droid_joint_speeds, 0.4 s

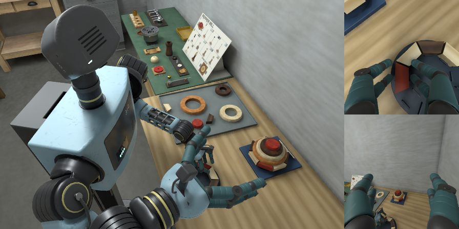R joints 36 36 16 143 -97 78 -72, 398 -153 607, 65 76 -7, 75 -65 -11, 112, tips 19 -66 131, 19 66 131, -19 66 131, -19 -66 131. L joints -26 22 -15 125 6 -63 101, 374 181 49, 50 -13 -86, -26 -97 -1, 37, tips 19 27 131, 19 -27 131, -19 -27 131, -19 27 131. Torso joints 821. Base. Camera 354 -407 984, -15 68 -72, 98 20 -2

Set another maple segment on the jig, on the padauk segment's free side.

[0.00, 0.00, 0.00, 0.00, 0.00, 0.00, 0.00, 0.00, 0.000, 0.000, 0.000, 0.000, 0.000, 0.000, 0.000, 0.000, 0.000, 0.000, 0.000, 0.000, 0.00, 0.01, 0.02, 0.11, 0.02, -0.11, 0.00, 0.67, 0.000, 0.000, 0.000, 0.000, 0.000, 0.000, 0.000, 0.000, 0.000, 0.000, 0.000, 0.000, 0.000, 0.000, 0.000, 0.000]
